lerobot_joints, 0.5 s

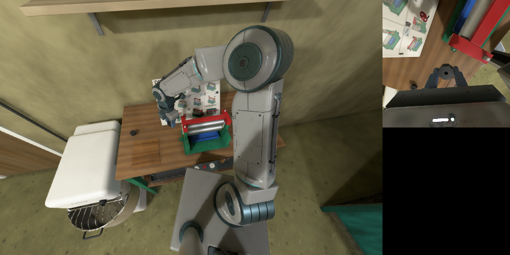R joints -20 28 36 111 -22 47 -76, 366 353 174, 1 1 -100, -58 -81 -2, 36. Torso joints 586. Base. Head 11 56. Camera -7 165 734, 54 11 -83, 20 -98 0
{"j1.pos": -20.4, "j2.pos": 28.1, "j3.pos": 36.0, "j4.pos": 111.0, "j5.pos": -22.3, "j6.pos": 47.0, "j7.pos": -76.2, "grip.pos": 33, "t1.pos": 585.6, "forward.pos": 0.0, "left.pos": 0.0, "turn_left.pos": 0.0, "pan.pos": 11.4, "tilt.pos": 56.3}

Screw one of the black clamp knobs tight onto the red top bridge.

{"j1.pos": -5.9, "j2.pos": 12.5, "j3.pos": 43.2, "j4.pos": 118.7, "j5.pos": -10.8, "j6.pos": 52.2, "j7.pos": -94.9, "grip.pos": 24, "t1.pos": 585.5, "forward.pos": 0.2, "left.pos": 0.0, "turn_left.pos": 0.0, "pan.pos": 11.3, "tilt.pos": 56.3}
